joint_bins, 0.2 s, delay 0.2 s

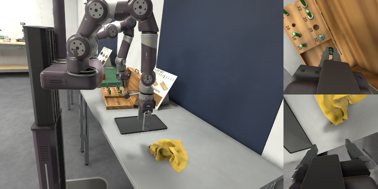R joints 16 27 42 107 2 5 -18, 338 -267 152, -1 0 -100, 1 -100 0, 94. L joints 25 66 -15 146 20 -40 15, 332 371 141, 22 35 -91, 85 -53 1, 15. Torso joints 903. Base. Camera 128 -992 562, 24 91 -34, 97 -22 9

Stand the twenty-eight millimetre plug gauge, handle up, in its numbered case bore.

128 128 128 128 128 128 128 255 156 136 123 108 112 143 114 0 128 128 128 128
